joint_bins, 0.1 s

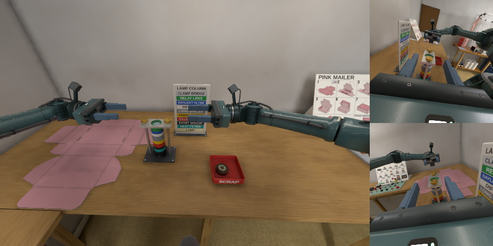R joints 89 38 -101 82 12 47 -106, 533 -8 214, 0 100 0, 100 0 0, 61. L joints 91 56 -104 65 7 82 -102, 535 249 214, 1 -100 -1, -100 -1 0, 60. Torso joints 353. Base. Camera 118 3 450, 83 2 -56, 3 -100 0

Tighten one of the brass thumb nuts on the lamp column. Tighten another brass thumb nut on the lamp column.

done
